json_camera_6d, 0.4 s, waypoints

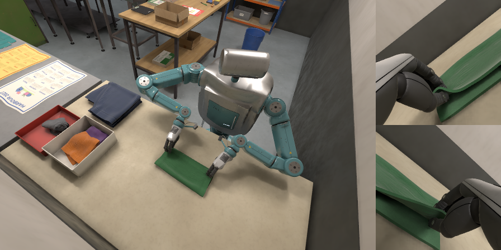R -99 139 975, -24 87 43, -46 28 -84, 0, tips 15 42 123, 22 55 125, 5 54 124. L 114 250 908, -43 75 50, 48 -28 83, 0, tips 17 -42 123, 21 -57 125, 5 -53 123. Base. Camera 1684, 7 -61 -79
{"right": {"position": [-0.099, 0.139, 0.975], "rotation": [0.854, 0.399, -0.334, -0.462, 0.284, -0.840], "gripper": 0.000, "thumb": [0.015, 0.042, 0.123], "index": [0.022, 0.055, 0.125], "middle": [0.005, 0.054, 0.124]}, "left": {"position": [0.114, 0.250, 0.908], "rotation": [-0.766, -0.596, 0.241, 0.477, -0.275, 0.835], "gripper": 0.000, "thumb": [0.017, -0.042, 0.123], "index": [0.021, -0.057, 0.125], "middle": [0.005, -0.053, 0.123]}, "base": [0.000, 0.000, 0.000]}

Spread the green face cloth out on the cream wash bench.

{"right": {"position": [-0.095, 0.135, 0.978], "rotation": [0.850, 0.402, -0.342, -0.487, 0.349, -0.801], "gripper": 0.013, "thumb": [0.015, 0.030, 0.124], "index": [0.021, 0.063, 0.125], "middle": [0.004, 0.063, 0.125]}, "left": {"position": [0.118, 0.245, 0.913], "rotation": [-0.771, -0.594, 0.229, 0.499, -0.340, 0.797], "gripper": 0.015, "thumb": [0.015, -0.029, 0.124], "index": [0.021, -0.063, 0.125], "middle": [0.004, -0.064, 0.125]}, "base": [0.000, 0.000, 0.000]}
